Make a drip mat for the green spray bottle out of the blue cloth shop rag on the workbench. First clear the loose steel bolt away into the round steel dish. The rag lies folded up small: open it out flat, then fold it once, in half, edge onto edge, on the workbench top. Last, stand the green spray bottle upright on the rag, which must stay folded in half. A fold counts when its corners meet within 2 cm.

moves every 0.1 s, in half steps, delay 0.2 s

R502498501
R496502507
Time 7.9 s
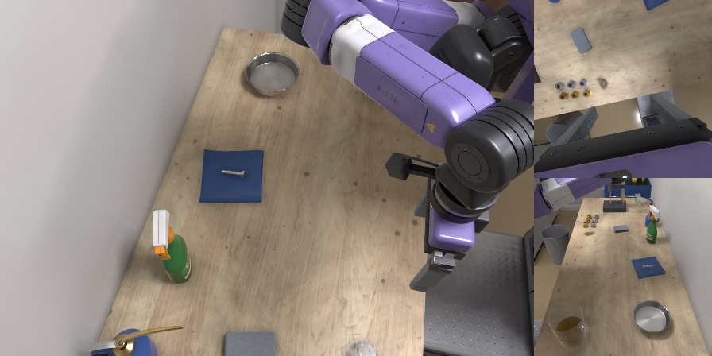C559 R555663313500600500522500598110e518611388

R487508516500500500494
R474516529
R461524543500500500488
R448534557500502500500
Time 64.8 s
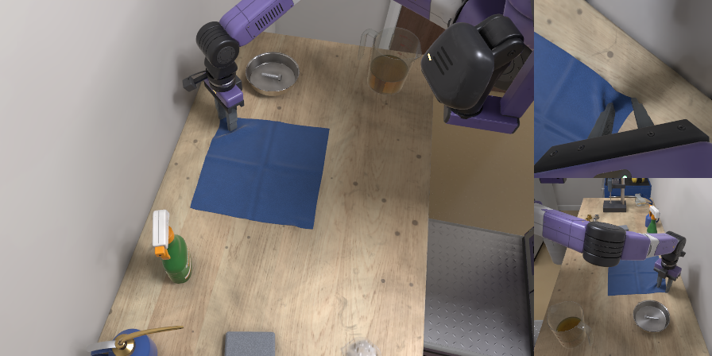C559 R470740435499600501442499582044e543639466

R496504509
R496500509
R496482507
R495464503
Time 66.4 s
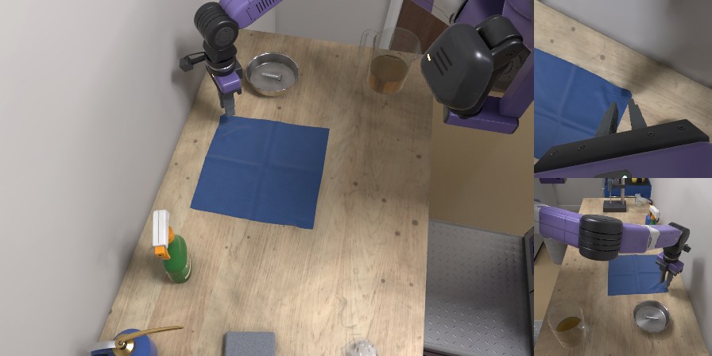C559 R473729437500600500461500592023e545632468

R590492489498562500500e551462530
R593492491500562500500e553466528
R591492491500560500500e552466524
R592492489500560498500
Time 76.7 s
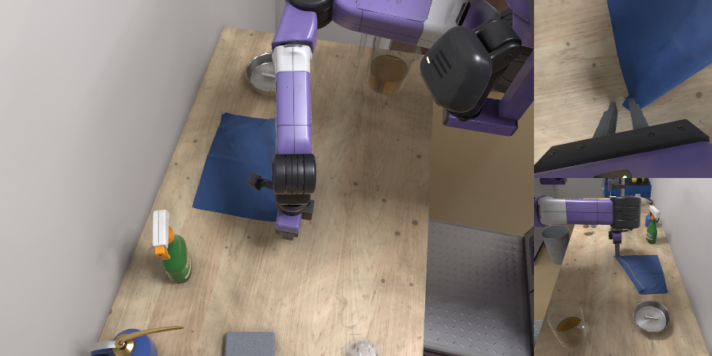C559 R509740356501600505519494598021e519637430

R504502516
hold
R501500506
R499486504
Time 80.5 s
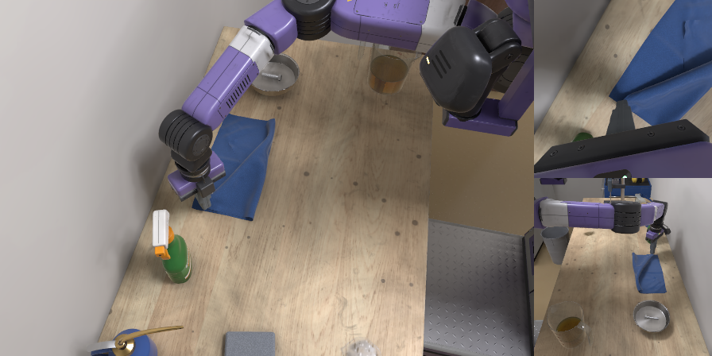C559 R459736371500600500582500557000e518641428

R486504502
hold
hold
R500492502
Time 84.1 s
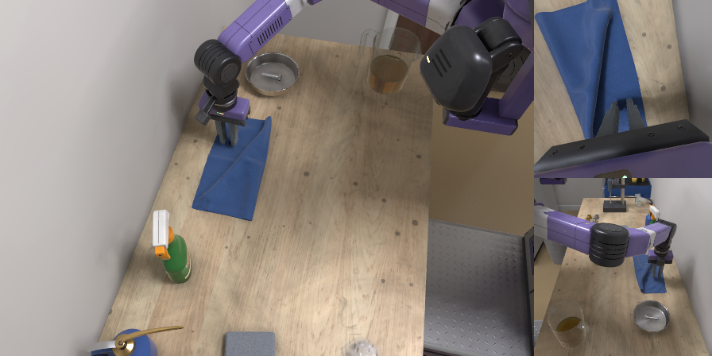C559 R472736417500600500404500527018e539642463

R501508498
R500500500500500500495
R504498499
R506498499500500502491
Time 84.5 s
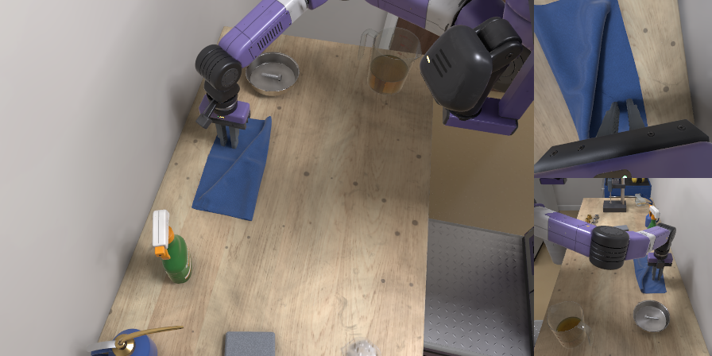C559 R472739417500600500404500527018e539645463

R510498498500500502494
R514498497e502492508
R510498498500500500495
R504496499
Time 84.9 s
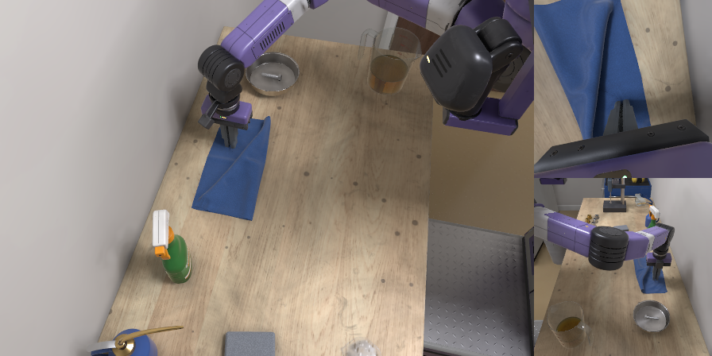C559 R474739417500600500404500527004e540644463

R500484502
R501472506
R501476504
hold
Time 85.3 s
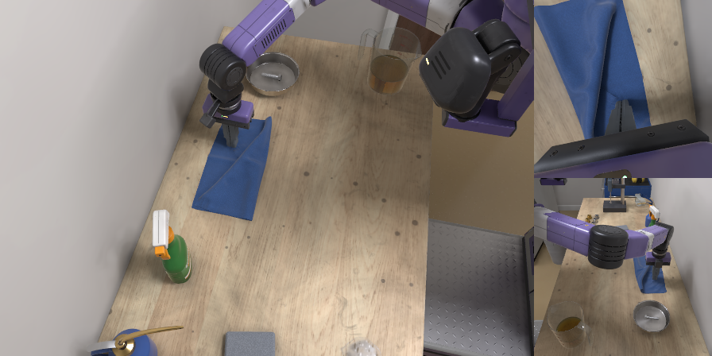C559 R474737417500600500404500527001e540643464

hold
hold
R502482508500510500500
R504464517500520500500
R505452530500528500500e516468514
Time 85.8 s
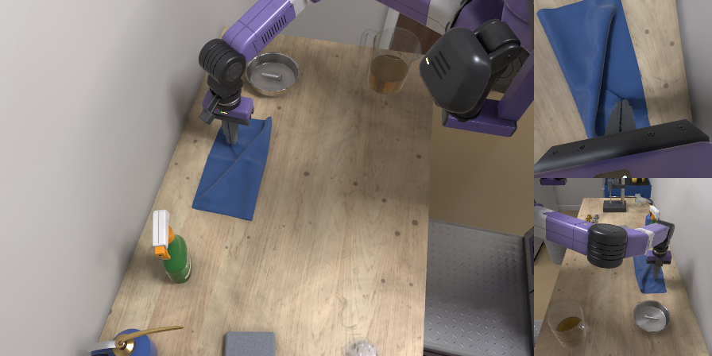C559 R474736417500600500404500527001e541642464

R505448536500534500500e519464516
R507448544500536500500e526472522
R507456550500536500500e526474520
R503476551500538500500e520484515
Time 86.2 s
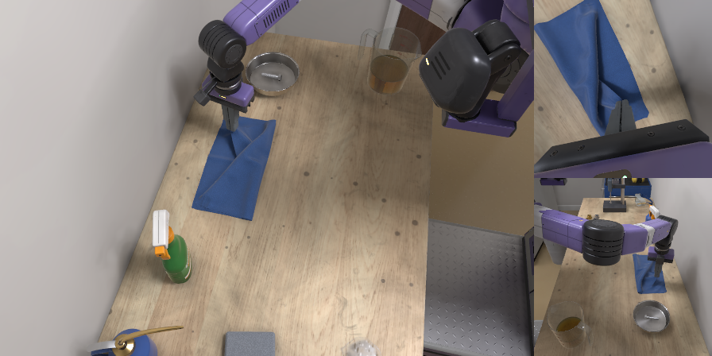C559 R475727423500600501411500546001e544636467

R495494545500538500500e513496509
R486518535500536500500
R480540526500536500500
R480554518500530500500
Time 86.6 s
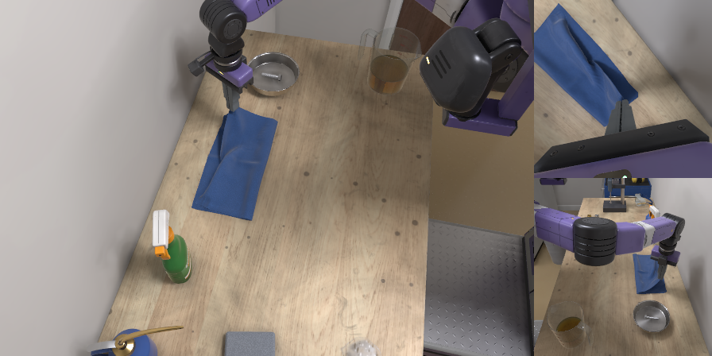C559 R475721434500600500428500569001e549632471

R485556512500522500500
R491550506500512502500e490526492
R495540505500504502517
R498520500
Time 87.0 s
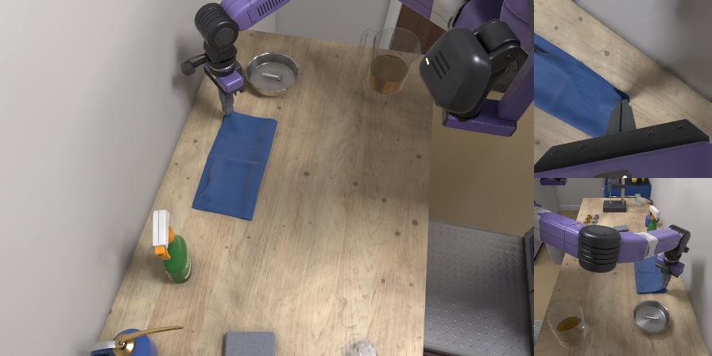C559 R471732438501600500445501584001e546640469

hold
R502496500
R502494500500500500504
R501482498
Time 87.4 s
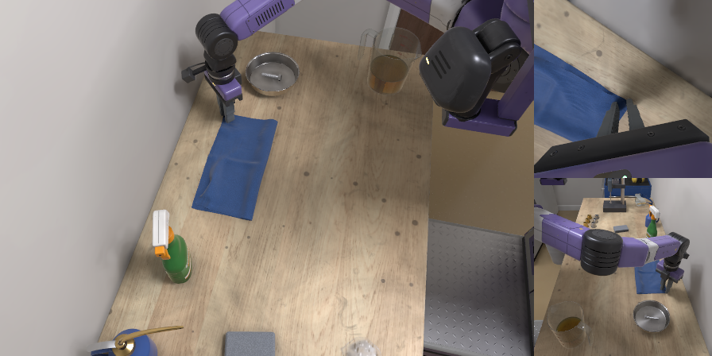C559 R470738439500600500447500585018e545643469

R503466495500500500505
R504452493
R506446492500500500503
R506454492
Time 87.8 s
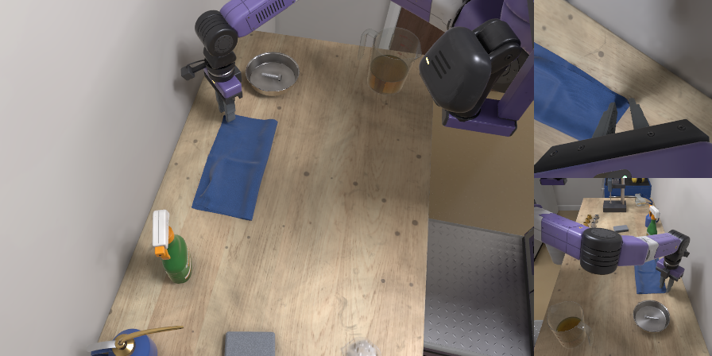C559 R470735439500600500447500585027e546641469

R505466495
R503482497
R502492500e498492499
Re500490498
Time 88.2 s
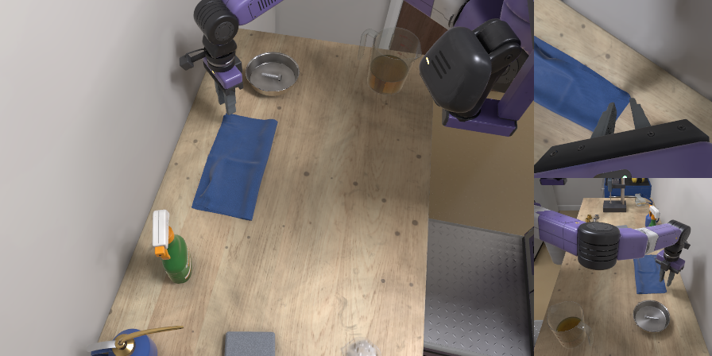C559 R471725437500600500447500585030e547636470

hold
hold
hold
hold
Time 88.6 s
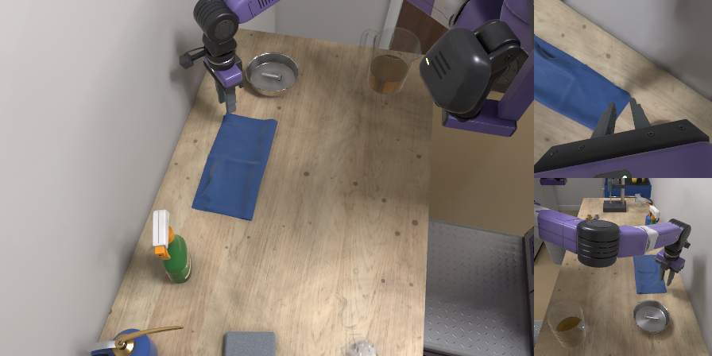C559 R471725437500600500447500585030e547635470

R498488484500494500504
R493478465499486502511
R490464445497476503500
R488454429495470503514
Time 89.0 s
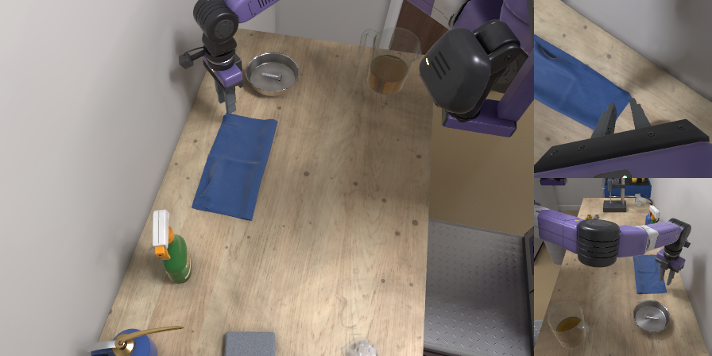C559 R471724436500600500445500584030e547634469

R485448415493466506500e478478477
R484446411493462506508e474474472
R483444409493462506500
R483444409493462506508
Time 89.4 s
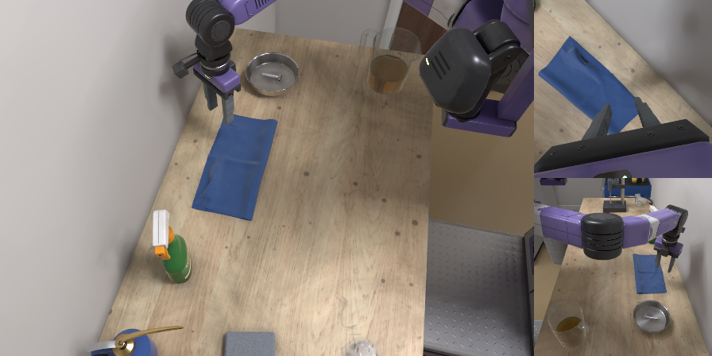C559 R468715421497600496429501570049e543631465

R482442412493462506500
R481444410493462504500e466486457
R481446410492462502500e465484451
R481444410492462502500e461488444
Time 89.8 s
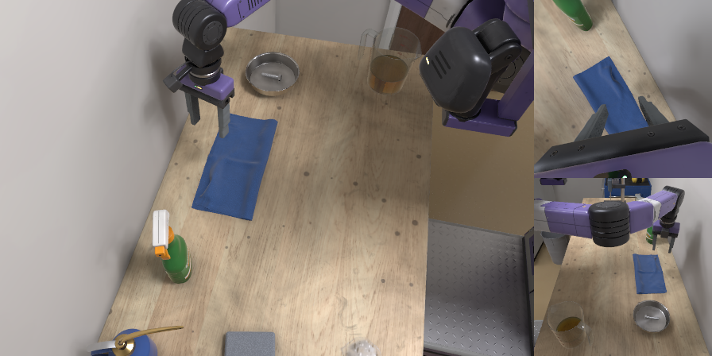C559 R464703401495599490411500546065e536628458

R481446410492462502500e465492443
R481444410490462502500e463490437
R479444410492462500500
R479446410492462500500
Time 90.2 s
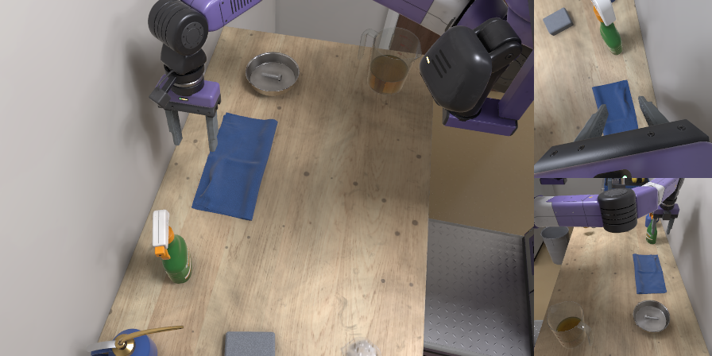C559 R459691381498599483402501519065e528625446

R479454408490462502500
R479460410492464502500e471496410
R482474412496478501500e474490406
R482486414498492500500e482496412
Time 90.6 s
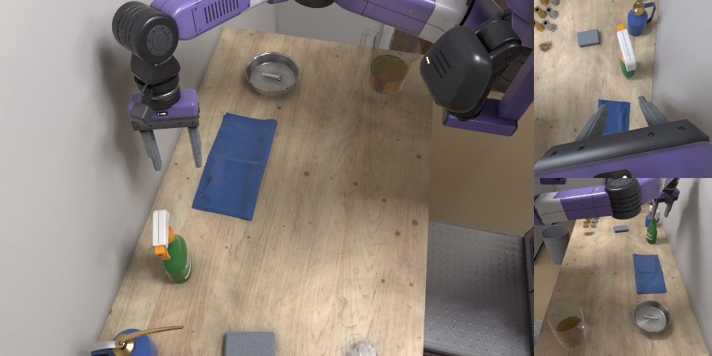C559 R454680362503597476401501489065e520624429

R482498420e485504415
R483506426e490506420
R489506441
R494502460
